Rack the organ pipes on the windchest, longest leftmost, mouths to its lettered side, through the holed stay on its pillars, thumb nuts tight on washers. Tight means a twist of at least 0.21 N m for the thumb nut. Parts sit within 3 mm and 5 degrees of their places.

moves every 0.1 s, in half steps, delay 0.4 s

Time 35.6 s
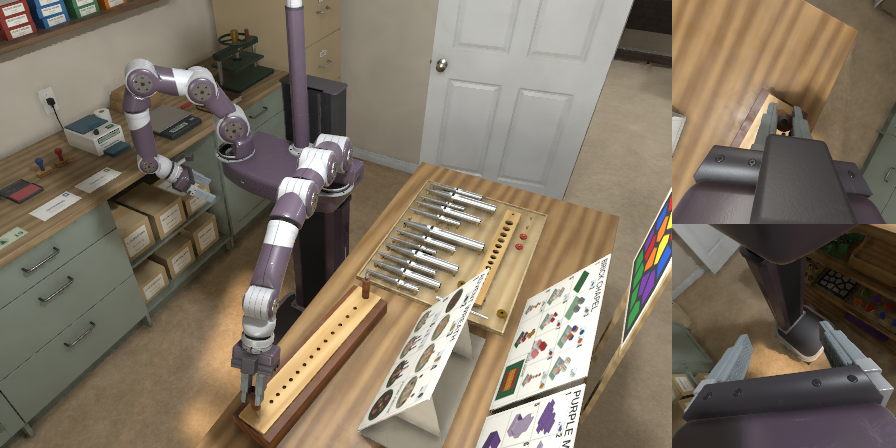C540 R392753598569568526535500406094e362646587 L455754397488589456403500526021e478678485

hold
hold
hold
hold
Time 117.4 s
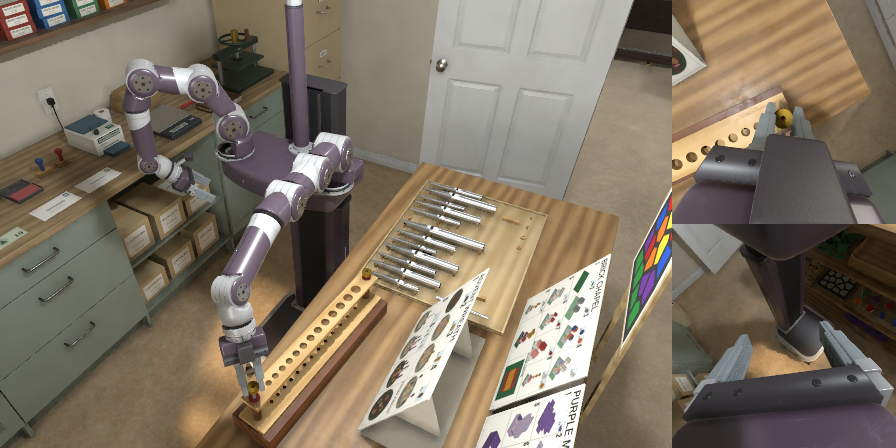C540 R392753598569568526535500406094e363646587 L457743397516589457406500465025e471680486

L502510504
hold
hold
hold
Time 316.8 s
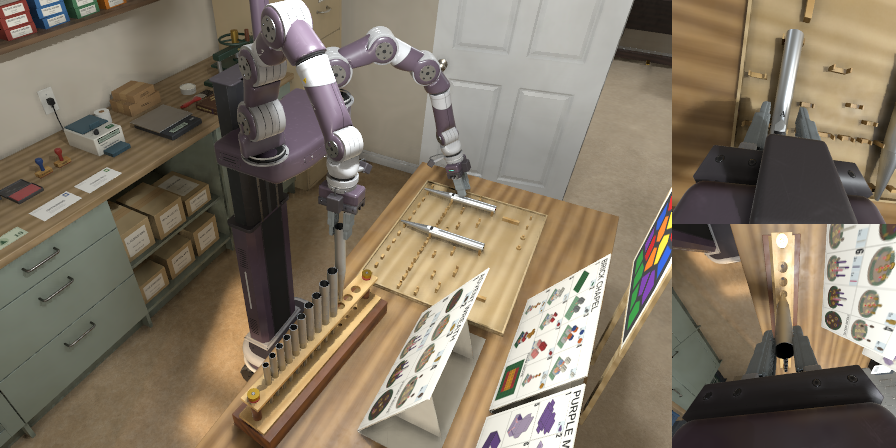C540 R503693469497600493590500456026e475585510 L620771622537591480452500412038e570656631

R498558498 L500540500
R498572498 L500540500
R496576500 L498534500
R496568500 L498524500
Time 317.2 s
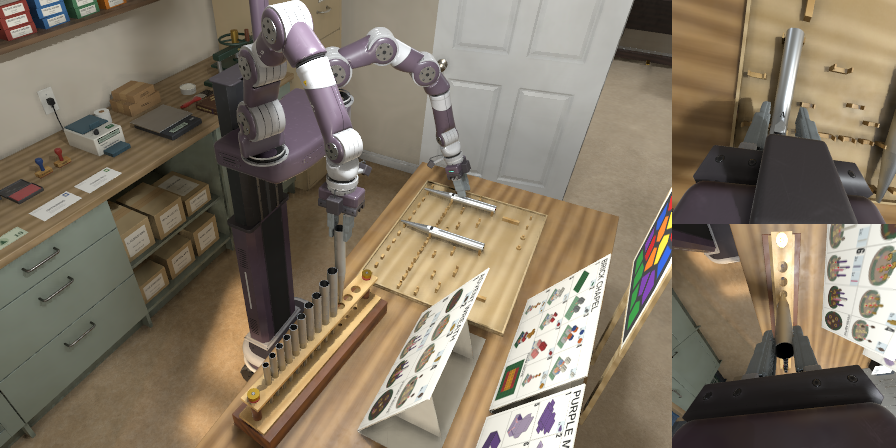C540 R503697468497600493590500456026e477587508 L620774622537591479452500412038e570659631

R496550500
R496534502 L498502502
R496522502 L498498502
R498516500
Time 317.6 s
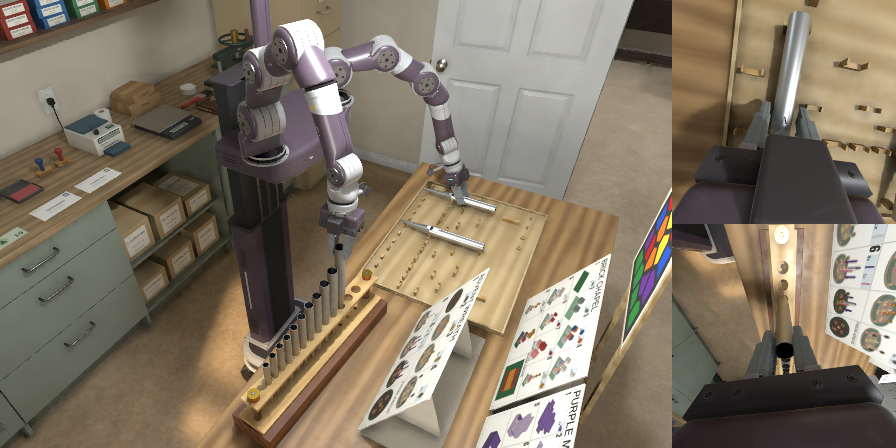C540 R503712468497600493590500456026e482595501 L621782622537591479452500412038e570667631

R498512500
hold
hold
hold
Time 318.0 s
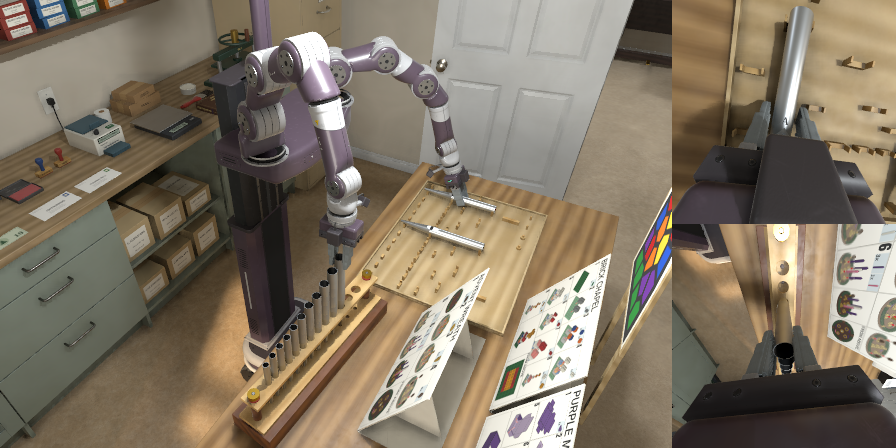C540 R503717468497600493590500456026e484598499 L621782622537590479452500412038e570667631

hold
R500508502
R502506504
R501504508
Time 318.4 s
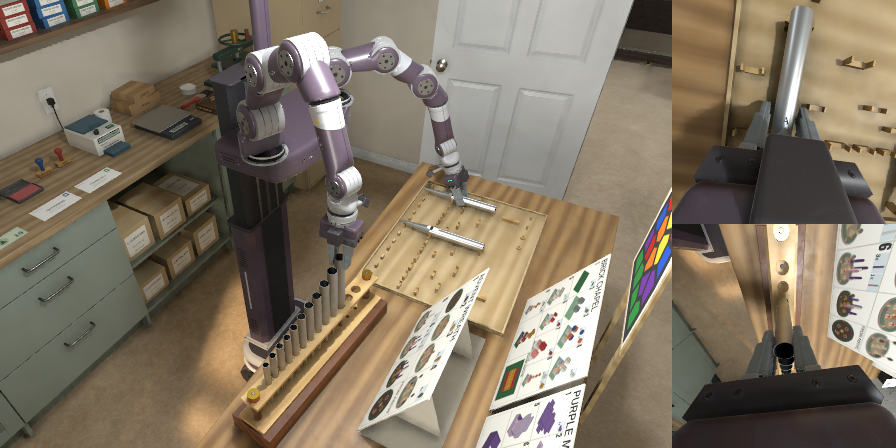C540 R503717468497600493590500456026e484598498 L621783622537590479452500412038e570668631

R495504510
R489498507
R484498501
R486498495502502502500
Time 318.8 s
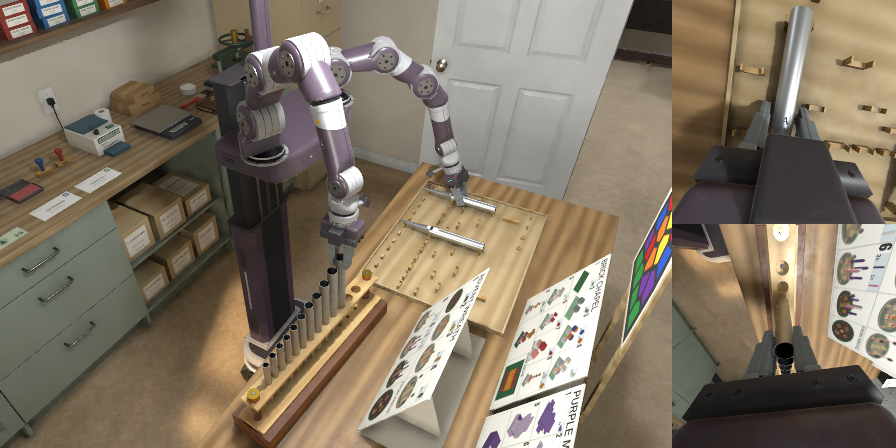C540 R504717468496600492590500456026e485598499 L621783622537591480452500412038e570668631

R491498491
R497500490
R503500490
R508498495
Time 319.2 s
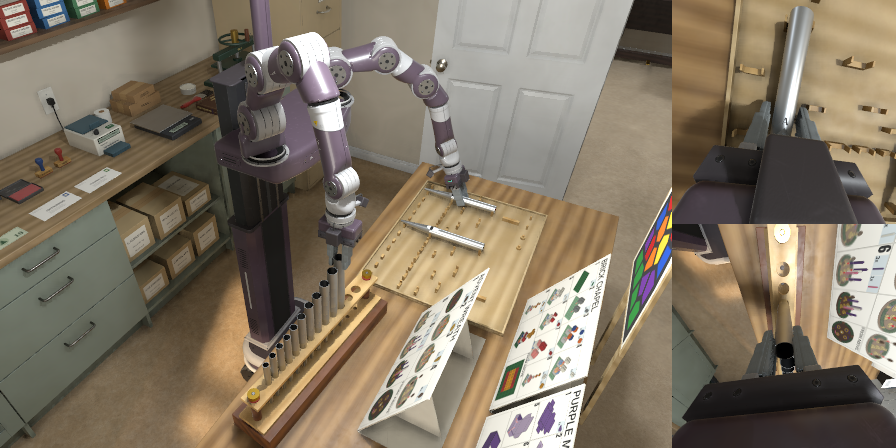C540 R502717469498600493590498456026e484598498 L621783622537591480452500412038e570667631

R510498501
R507498507
R505498512
R499500508
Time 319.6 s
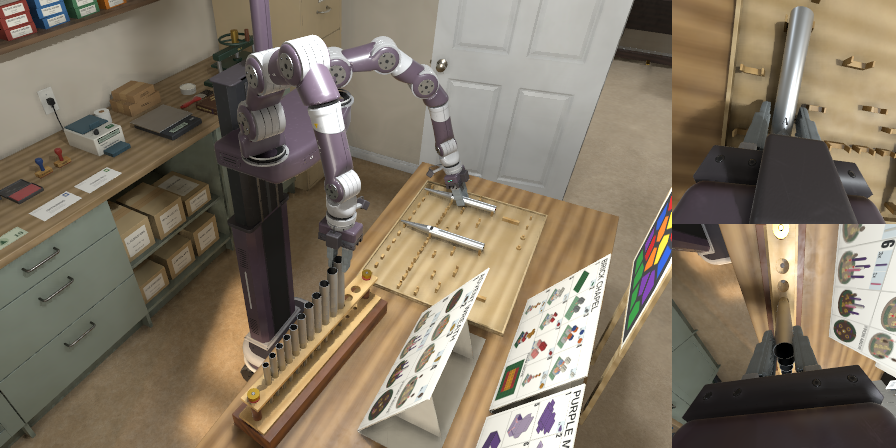C540 R503718467496600494589501455026e485599497 L621783622537591480452500412038e570667631

R494502503
R492502499
R492502499
hold
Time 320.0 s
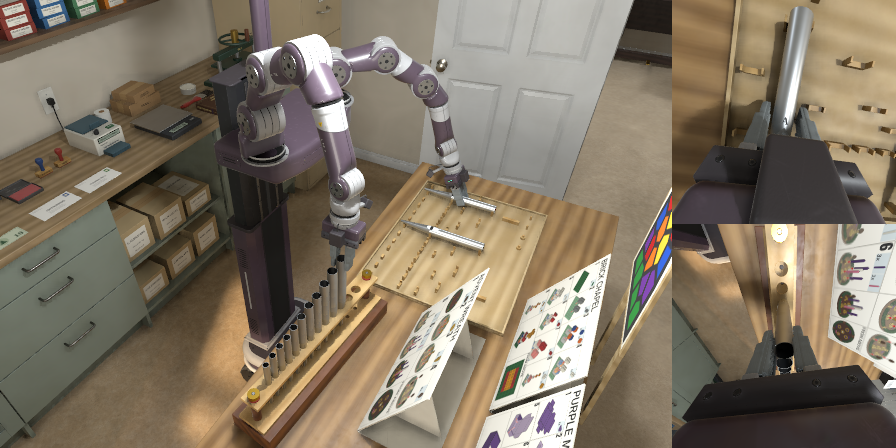C540 R504718468496600493589500455026e485599498 L621782622537591480452500412038e570667631

R494500501
R496498500
hold
hold
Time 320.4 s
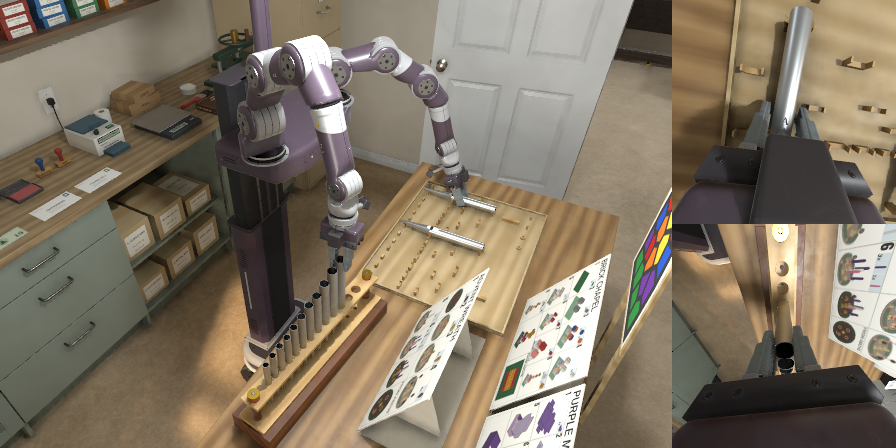C540 R503718468497600493589500455026e485599498 L621783622537591480452500412038e570667631

R496502500
R496504500500500500517 L498498500500500500483
hold
hold
R498500500
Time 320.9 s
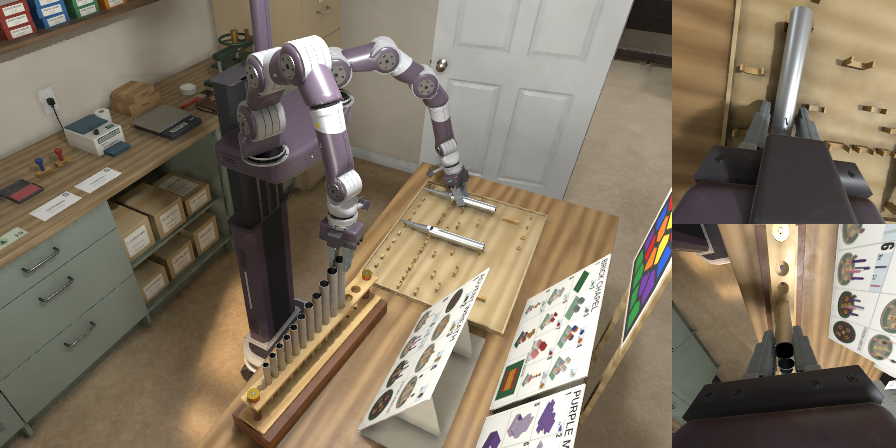C540 R503718468497600493589500455026e485599498 L621783622537591480452500412038e570667631

R498498500 L496494498
R498482500 L496480498500500500493
R498464504500502500500 L496464496498502498500
R506448526504514500500 L488444481494504497500
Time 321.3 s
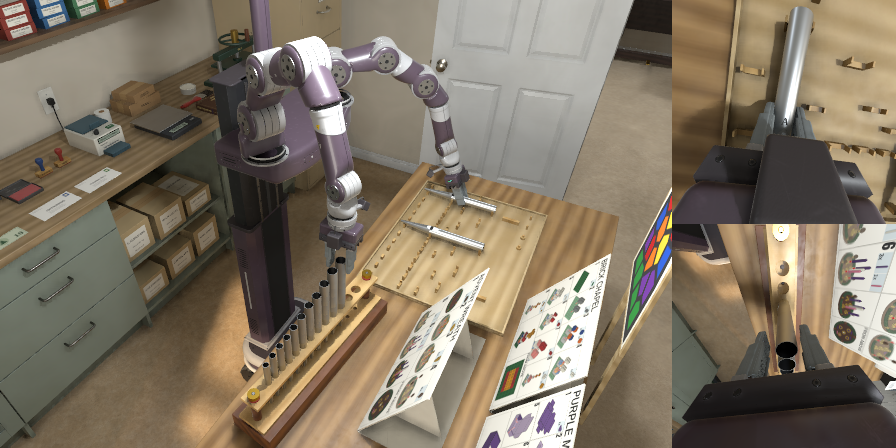C540 R503719468497600493589500455043e485600497 L621783622537591480452500412028e570667631

R518438551512528499510 L477432462490510495500
R529442576518542498500 L462432437485516491500
R536450591522552496500 L453440418481520490500
R540456597524556496500 L448446408477522488500
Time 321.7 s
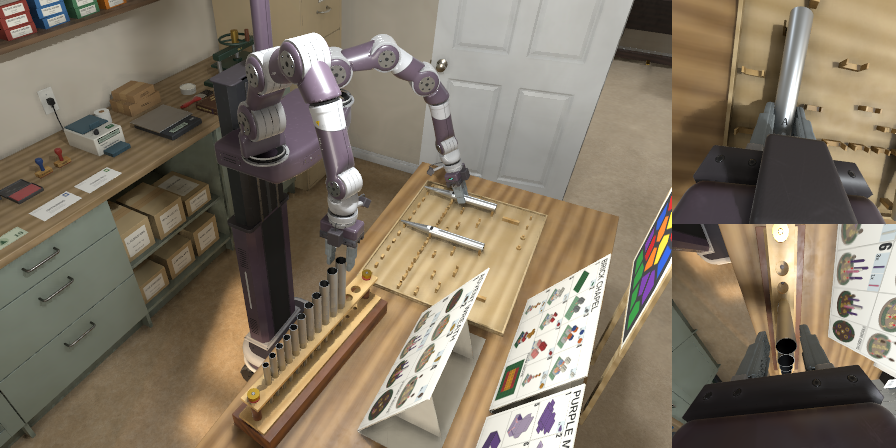C540 R504715469497600494589500454043e483595501 L620778621538590479451500413028e569661630

R542456597524558498500 L446446404475524486500
R540456597526558498500 L442446407475526486500
R540456595526556496500 L438446409475526486500
R540456591524554496500 L436446411475526486500
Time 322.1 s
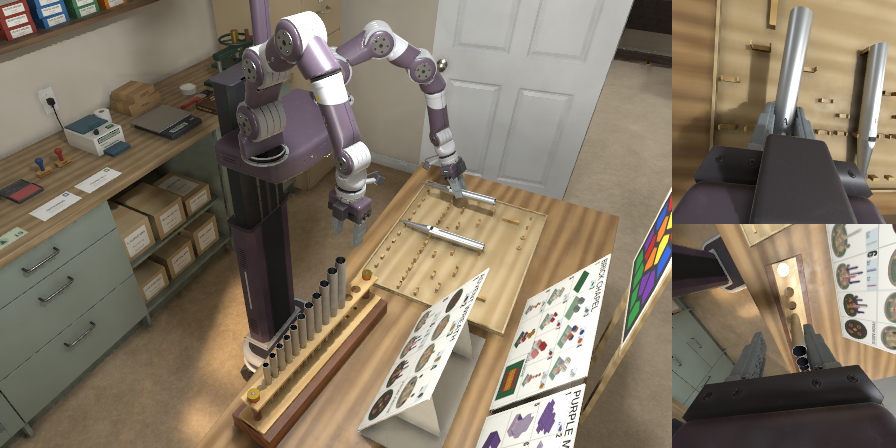C540 R510703485498600506570505429053e482588511 L613765608540585465442494419028e564650626

R537458583522550496500 L434446411475526486500e466488477
R526468564518538496500 L432446414473526486500
R518478543512524497500 L428448414473528484500
R508490521508512499500 L425450416473528484500
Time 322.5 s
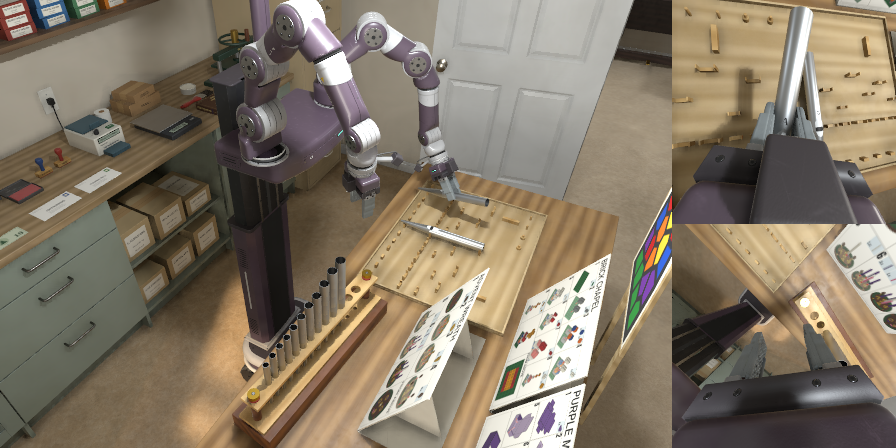C540 R518695502504598519541516410053e481585517 L603756591540575447429489430028e561646622

L423450416473528484500
L421450419471528484500
L419450421471530484500
L415452425471532484500
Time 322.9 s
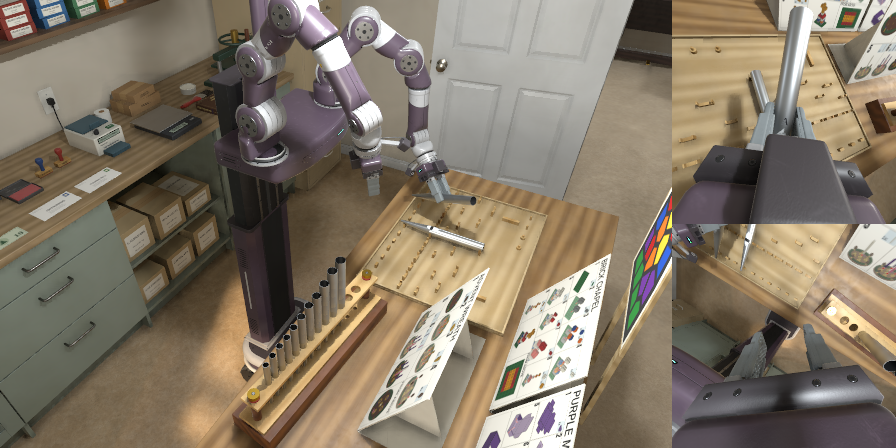C540 R524689516512595527515525405053e478582523 L589745573536560429417486446028e554643616

L411454427468532483500
L407458428466532483500e486528453
R498498500 L406460430466532483500e487530447
L406464432466534481500
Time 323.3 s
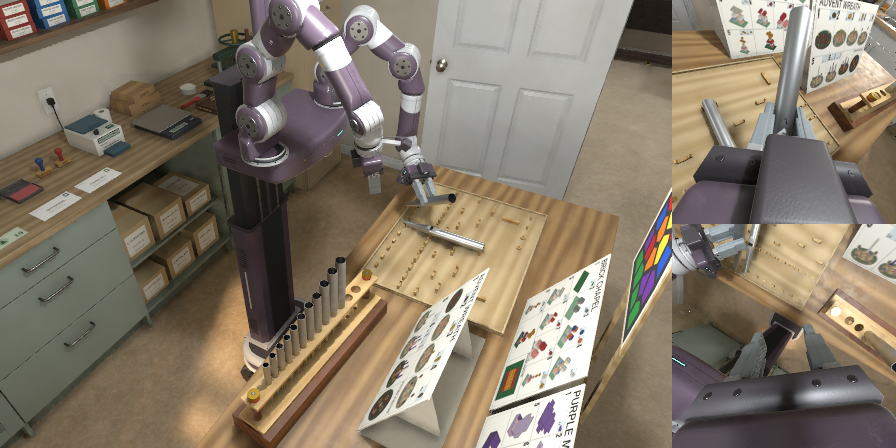C540 R525689516512595529513527405053e478582523 L573735556526542413407488466028e550643609

Re504492500 L402468434466536481500
L404476440466534481500
L411484447468532483500
R498498502 L430490462475526486500
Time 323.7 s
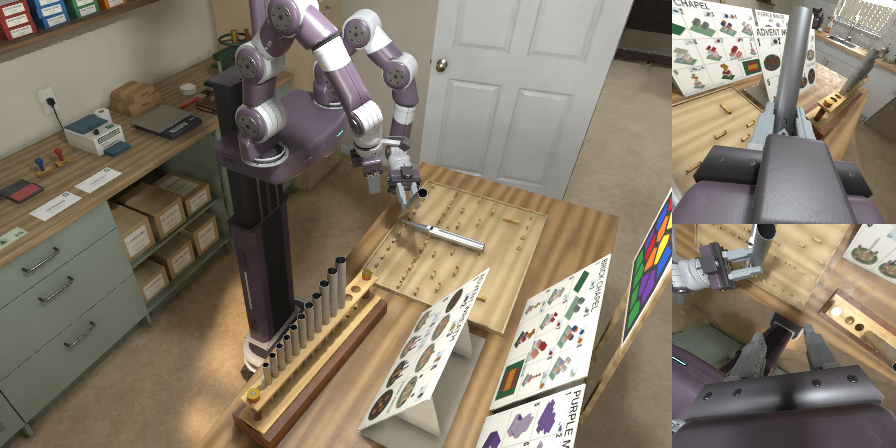C540 R525689516512595529514527405053e477582524 L553726539507517402400497493028e546649597

L454492478483518491500
L477496492
L492498499
hold
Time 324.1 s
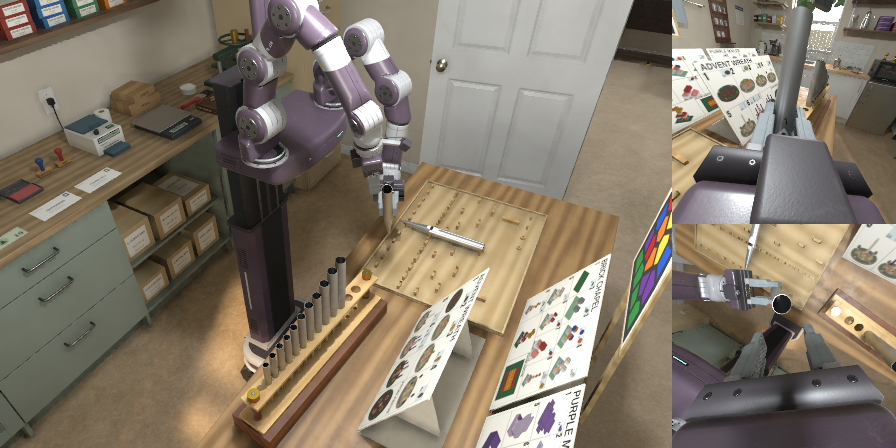C540 R525689516512595529514527405053e478582524 L536722528487497401401509513028e541656588

hold
hold
hold
R498512504
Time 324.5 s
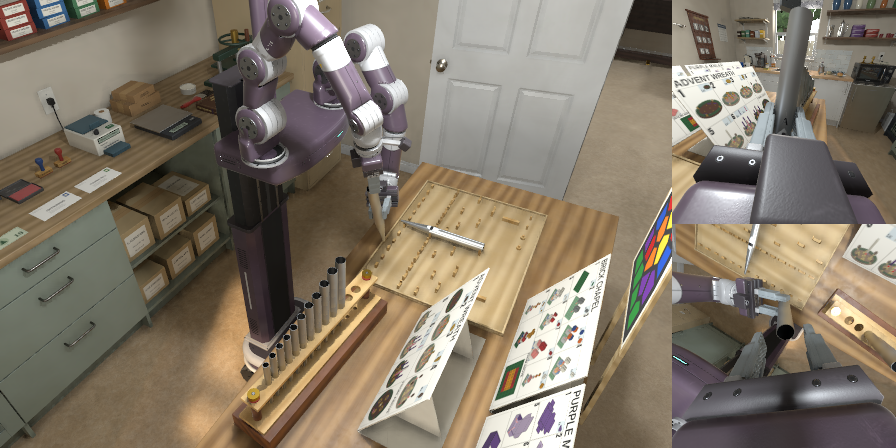C540 R525689516512595529514527405053e478582524 L530722525479490403403514520028e539659585

R499528508 L498498502498500498500
R501540512500498500500
R503544514
R505538514
R503528512500500500460
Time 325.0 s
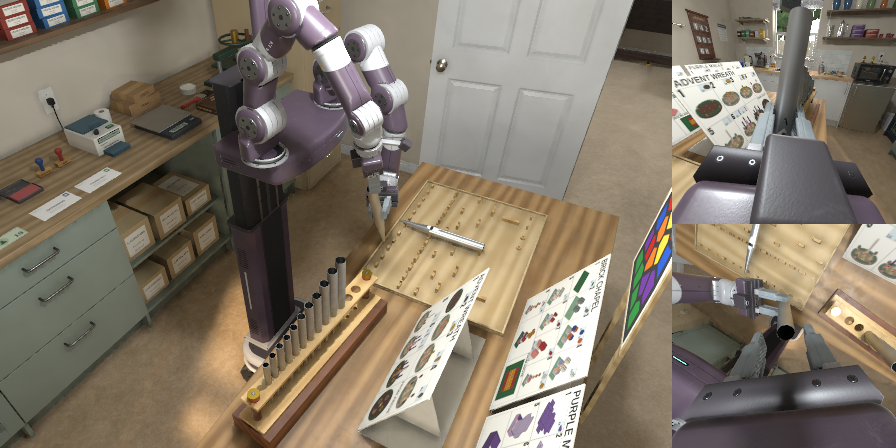C540 R525690517512595529514528405053e480583523 L530722525479490403403514520028e539659585

R501514506500500500460
R498504504500500500462
hold
L498496500500502500515
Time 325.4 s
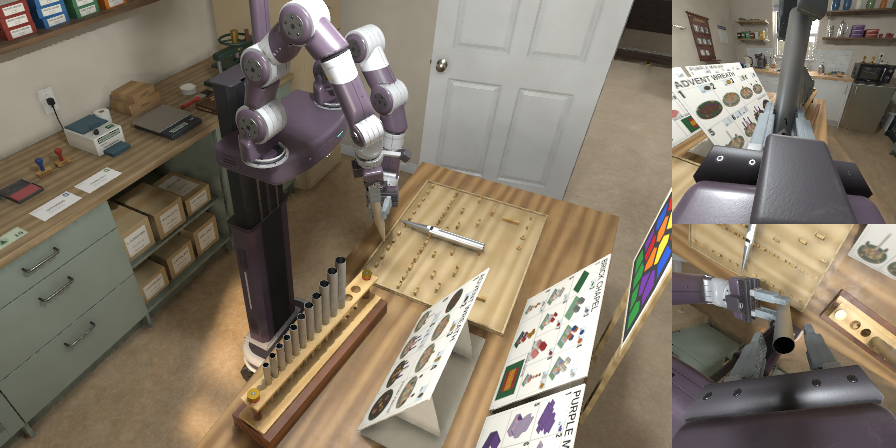C540 R526699519512595529514528405053e485587521 L530722525479490403403515520028e539659585

L498496500
hold
hold
L498500504
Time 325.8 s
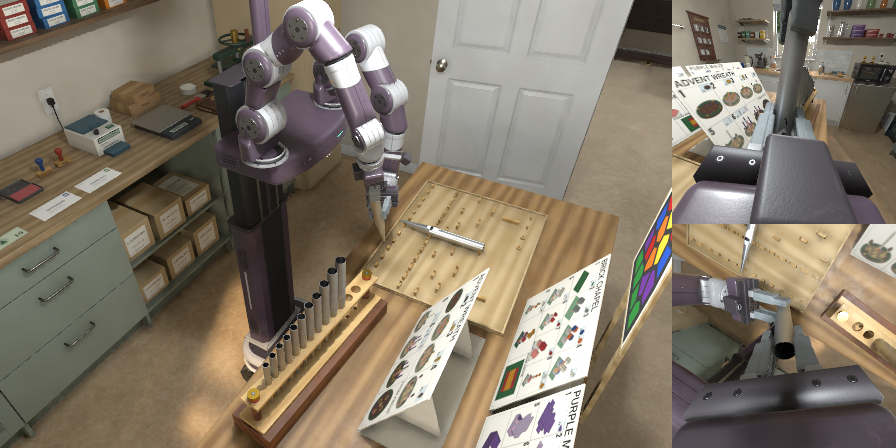C540 R526700519511595530514528405028e486587521 L530722525479490403403514519028e539659585

L502500518
L505502536500498500500
L515508561502496502500
R496496500 L529516576506492503500
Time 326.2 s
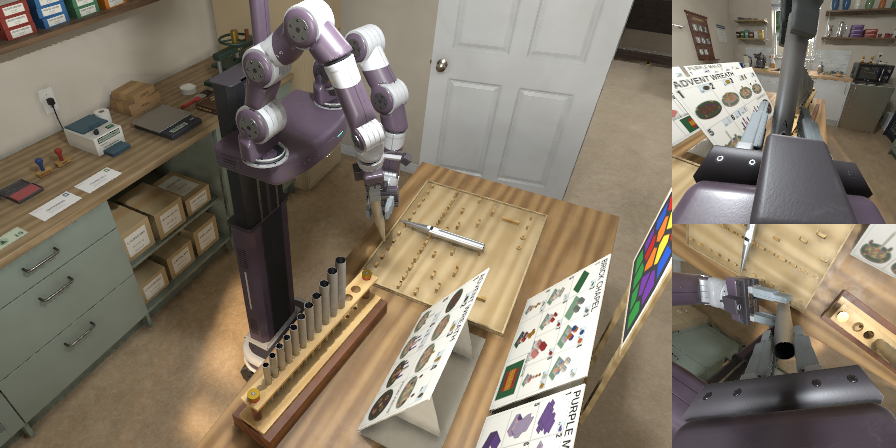C540 R526701519511595530514528405028e486587521 L530721525478490403403514520043e539659585

R488490495496494500500 L548532566519480510500
R477480486494486501500 L562546549530470518497
R461468471490474501500 L569552536536464523500
R448460456486462501500 L573554532540460523500
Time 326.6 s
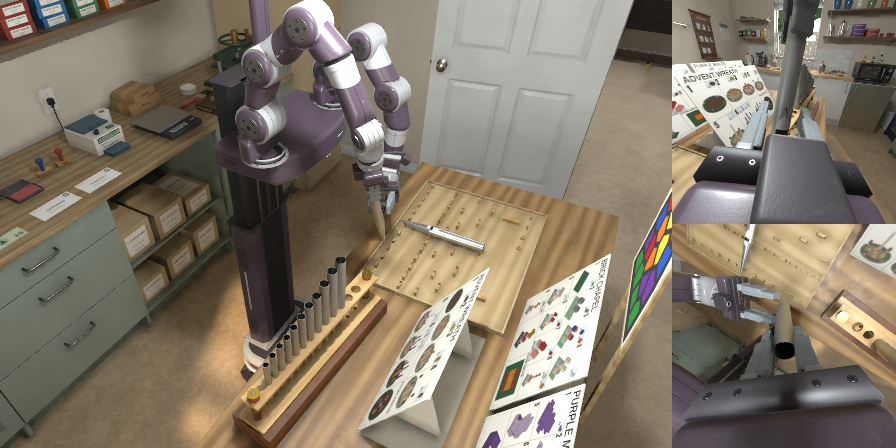C540 R526700519511595530514528405028e486587521 L534724536481492402402513517043e544660594

R447456444482454502500 L571556534540460523500
R452460436480450502500 L571558536540460523500
R462466431478448502500 L572556538540458523500
R470474426478448502500 L572556540540458523500
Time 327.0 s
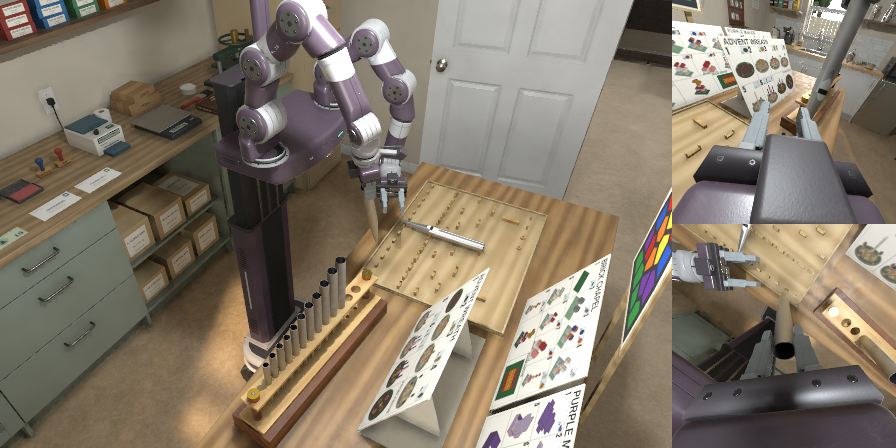C540 R521696515507596525527523406028e482585521 L546733544501511401400499499040e547659601

R475482420478448502500 L570556542540460523500
R481490415480448502500 L570556542540460523500
R486498413480452502500 L568554544542458522500
R491504416482458502500 L566552544542458520500
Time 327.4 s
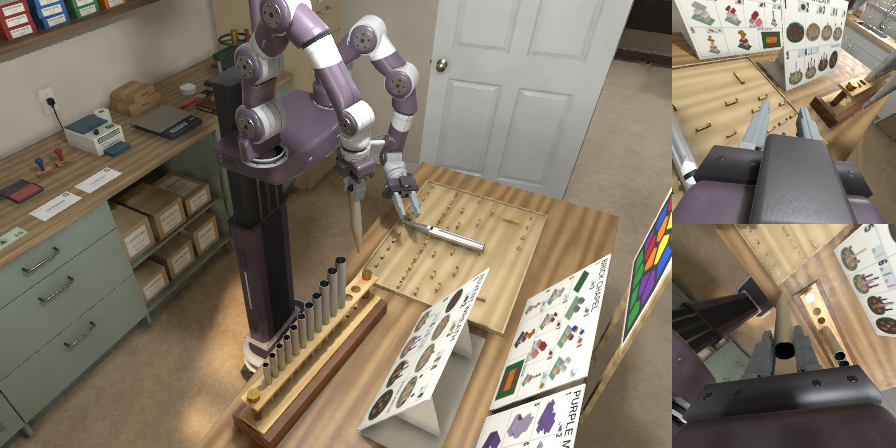C540 R512688501500599513559511420028e474581523 L561744551524539411406487469040e549654602

R494506434486470501500 L566552544540460521500
R498504458492482499500 L564552545540460523500
R500500480496490498500 L560548545538460521500
R500500496498496500500 L552540542536464519500
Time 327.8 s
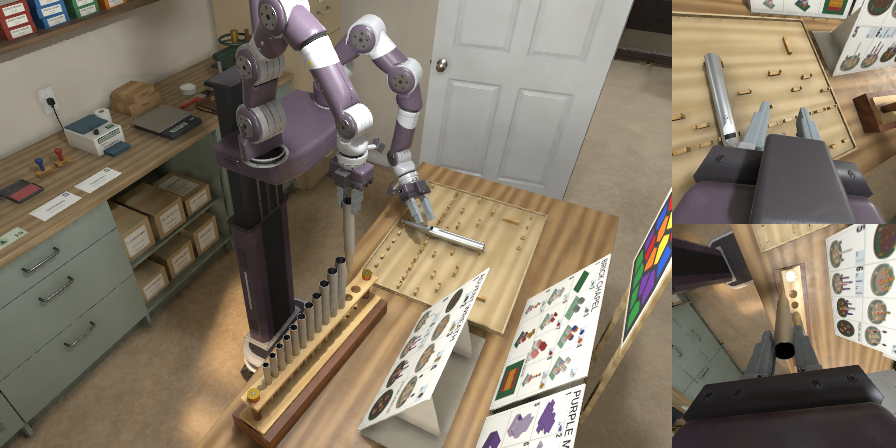C540 R508687484497600499583502444028e473581520 L576756559538566434421486440040e551650600

L539530533527474516500
L524518520519482510500
L511508509
hold
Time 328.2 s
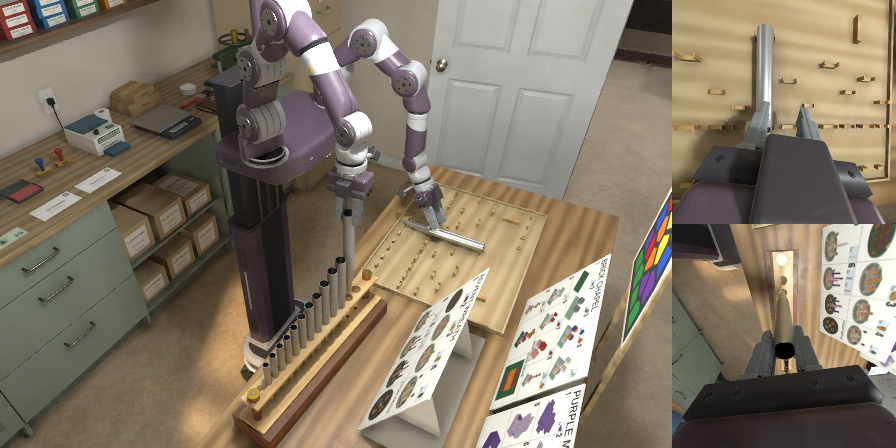C540 R508688475497600493589499455028e475583516 L590768569539586469444495417040e554651594

hold
hold
hold
hold
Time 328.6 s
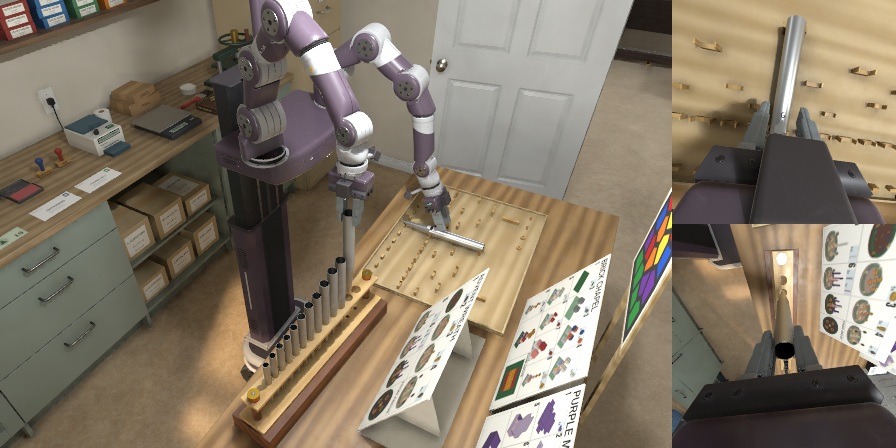C540 R508688476497600493589500455028e475583516 L594771572537590479451500413040e555652593

hold
R498496504
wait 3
R498510500498500500500
R498522498
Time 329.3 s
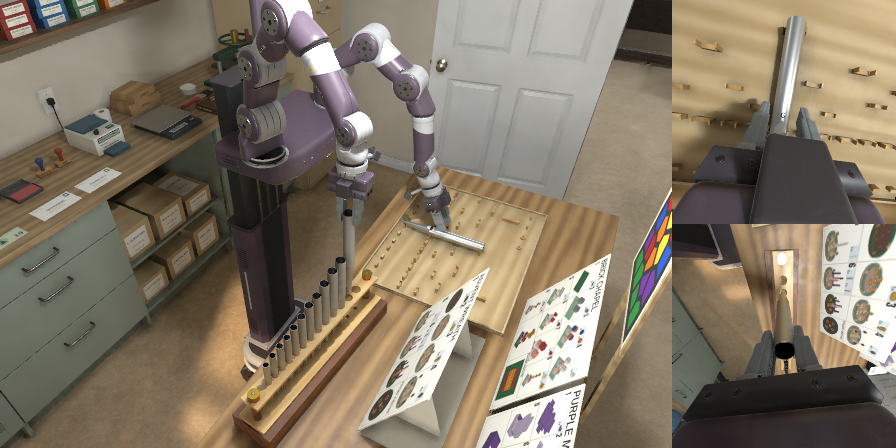C540 R509688476497600493589500455028e475583516 L594771572537590479451500413040e555652593

R496524500498500502500
R498518500
R498510502 L498498502
hold
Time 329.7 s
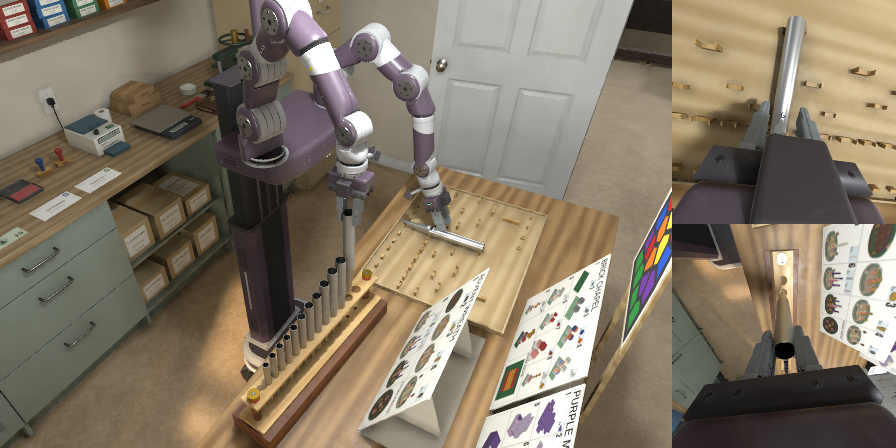C540 R508690476497600492589499455028e476584515 L594771572537590479451500413040e555652593

hold
hold
R498512500 L498514500500498500500
R498528500 L498530500
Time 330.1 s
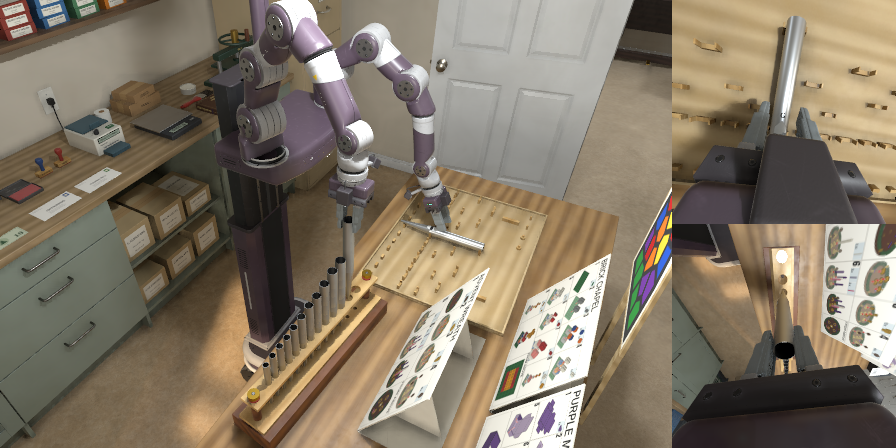C540 R509694475496600492589500455028e477585514 L594771572537590479451500413040e555652593

R498548500 L498540500
R500560500 L500540500
R498558502 L498534502
R496548502 L498524502
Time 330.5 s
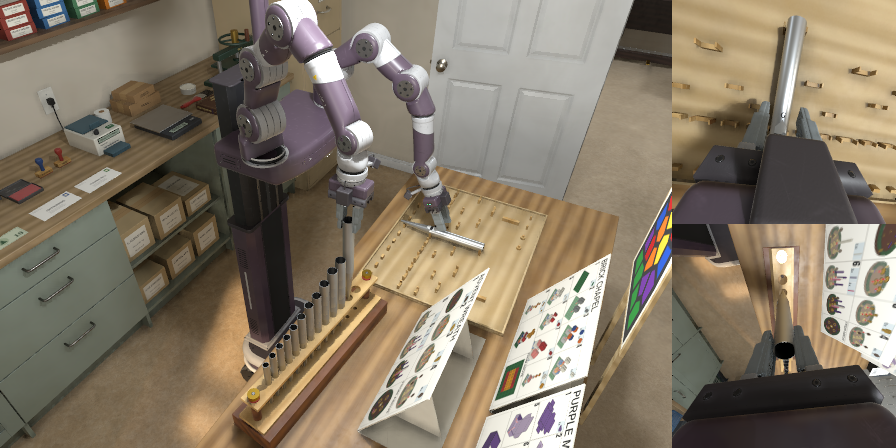C540 R508696476496600492589500455028e479586512 L594773572537590479452500412040e555655592

R496534504 L496510502
R496524504 L496502502
R498516502
R498512502
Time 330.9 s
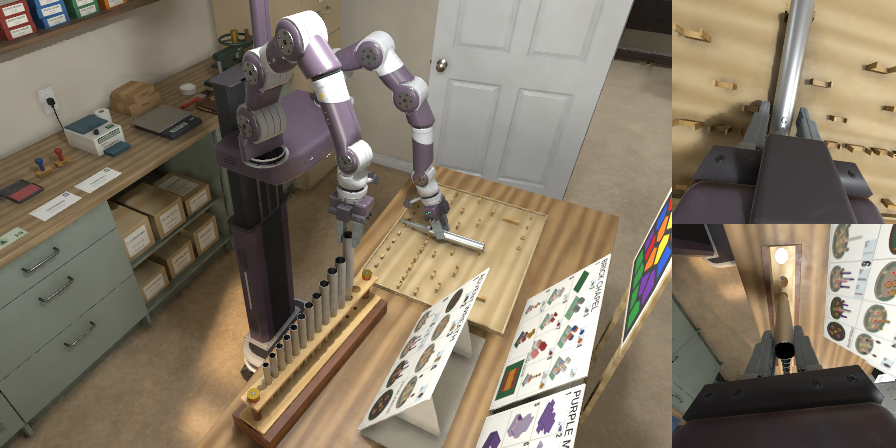C540 R509707475496600492589500455028e484592507 L594781571537590480452500412040e555663592

R498508502
R498502502
hold
hold
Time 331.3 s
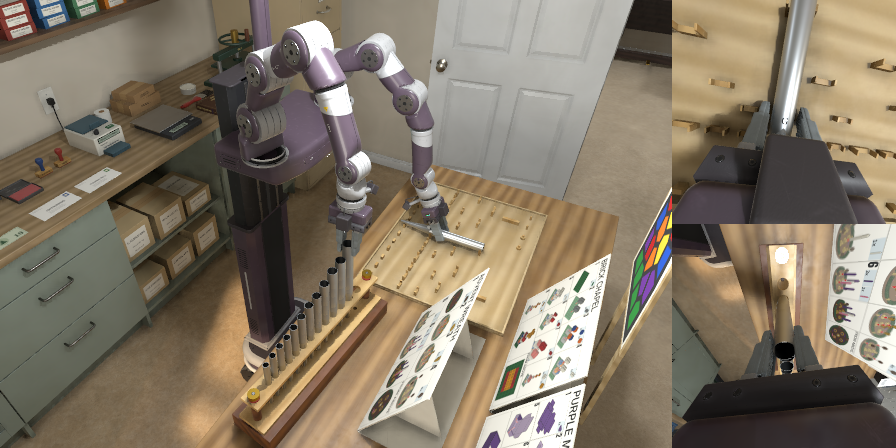C540 R508713475496600492589500455028e486595505 L594782572538590479452500412040e555663592

hold
hold
R498500502
R498504502500500500517 L498498502500500500483
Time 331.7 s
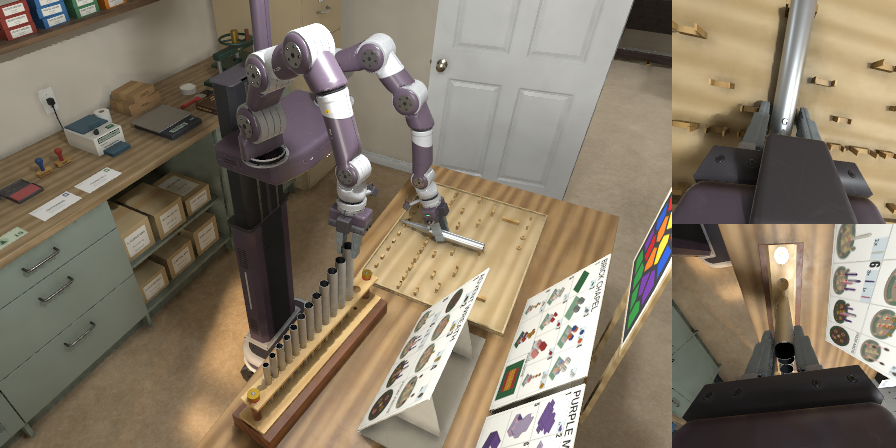C540 R508714475496600492589500455028e487595505 L594782572538590479452500412040e555663592

hold
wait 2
R498496500 L498496500
R498482502 L498482500
R499464506500504500500 L500462496498500500500
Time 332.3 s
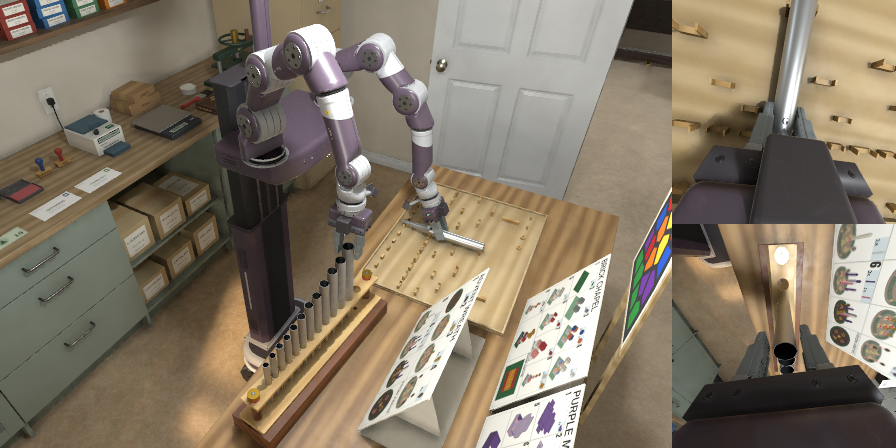C540 R508715476496600492589500455045e487596504 L594782572537590480452500412030e555663592

R504446524506516499500 L498440482492504497500
R512438543512530497510 L497424462483510491500
R519442563518542496500 L492418436473516484500
R524450574522552498500 L489420415462520481500
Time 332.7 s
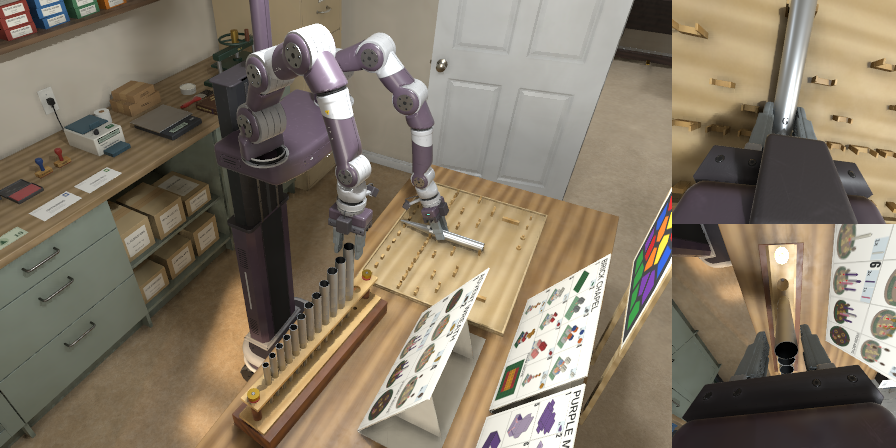C540 R509712476496600492589500455045e485593506 L594780572537590479452500412030e555660592

R529454580524556498500 L480422405458524480500
R531454580524556496500 L472422404456528478500
R529454582526556496500 L464418409456532476500e476492500
R529454582526556496500 L453416416456534478500
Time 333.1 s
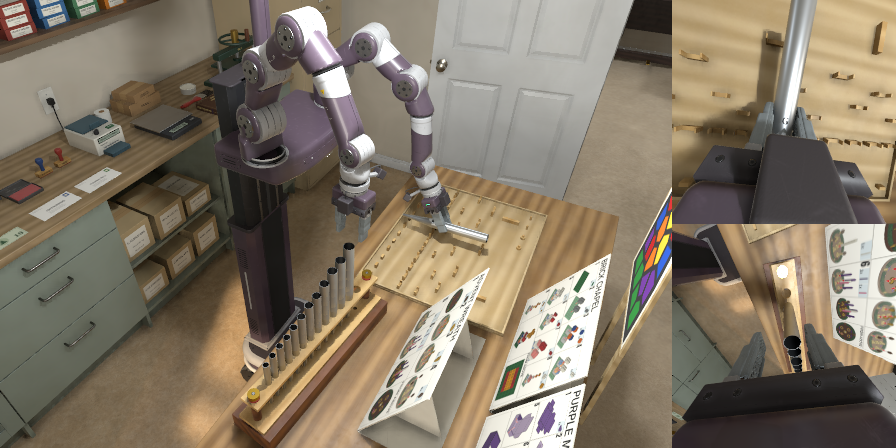C540 R511701485497600501576503435055e481587514 L593765562542583464445492417030e552649591

R527456578524554498500 L441416423458536476500
R526460570522550498500 L430420430460538475500
R521468552518538496500 L422422438460540475500
R513478535512524497500 L415428447460540473500
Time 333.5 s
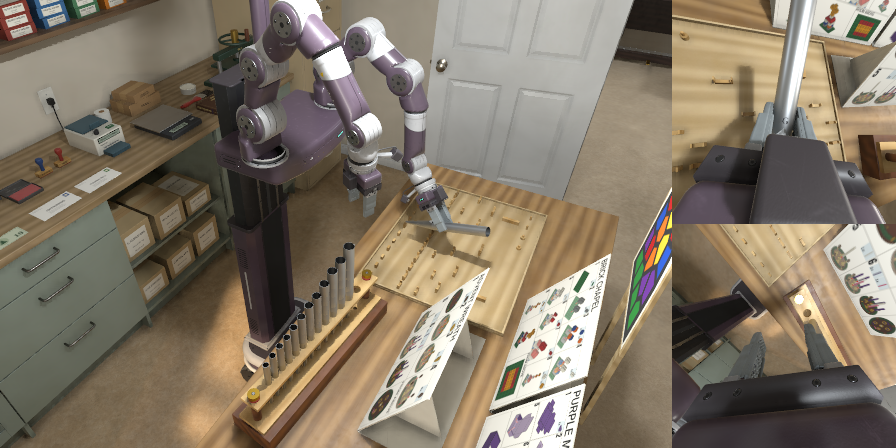C540 R518691501503599517545514412055e478582520 L587749543543561434427480434030e548646590

R506490518508512499500 L406436460462540473500
L397442469465542471500
R498498502 L392452481467542471500
L389464492467544471500
